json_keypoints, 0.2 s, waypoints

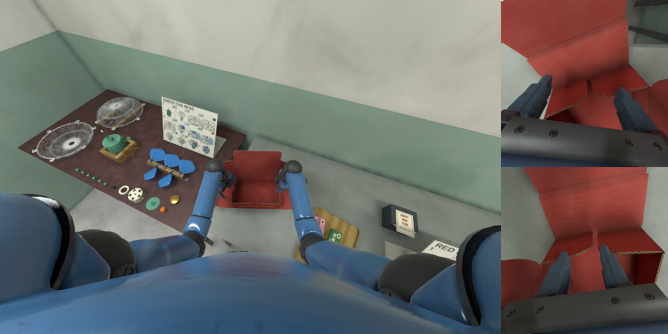R 511 -125 83, 10 12 -99, -99 -4 -10, 45. L 477 151 81, 2 -14 -99, 88 -47 8, 94. Base. Camera 95 5 911, 54 4 -84, 7 -100 0
{"right": {"points": [499.1, -139.3, 201.3, 542.7, -123.6, 86.0, 478.4, -126.3, 79.4]}, "left": {"points": [475.1, 167.3, 200.0, 527.3, 123.9, 85.8, 427.1, 177.4, 76.5]}, "base": [0.0, 0.0, 0.000]}

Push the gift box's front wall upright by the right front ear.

{"right": {"points": [501.0, -138.6, 190.4, 542.1, -122.4, 74.2, 477.5, -125.3, 69.1]}, "left": {"points": [478.7, 165.4, 215.0, 509.5, 132.4, 97.9, 444.0, 166.6, 94.4]}}
